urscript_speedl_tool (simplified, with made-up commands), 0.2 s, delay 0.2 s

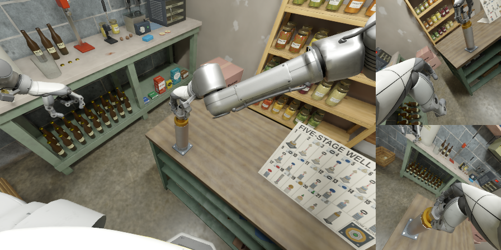R -27 460 449, -1 100 1, -67 -1 74, 33, tips 14 25 134, 26 74 135, 7 75 136, -11 43 71. L -463 455 455, 5 100 -6, -73 0 -69, 37, tips 13 -14 128, 16 -88 129, 7 -47 80, -11 -43 71. Base. Camera 707, 0 76 65, 100 0 0

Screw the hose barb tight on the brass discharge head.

right: speedl(in_tool([0.001, 0.006, -0.001, 0.00, -0.05, 2.04]), a=5)
right: rq_move(214)
right: set_thumb([0.000, 0.000, 0.000])
right: set_index([-0.001, -0.005, 0.000])
right: set_middle([0.000, 0.000, 0.000])
right: set_ring([0.000, 0.000, -0.013])
left: speedl(in_tool([-0.002, 0.002, 0.001, 0.00, 0.00, 0.00]), a=5)
left: rq_move(163)
left: set_thumb([0.000, 0.000, 0.000])
left: set_index([0.000, 0.000, 0.000])
left: set_middle([0.000, 0.000, 0.000])
left: set_ring([0.000, 0.000, 0.000])
set_base([0.000, 0.000, 0.00])
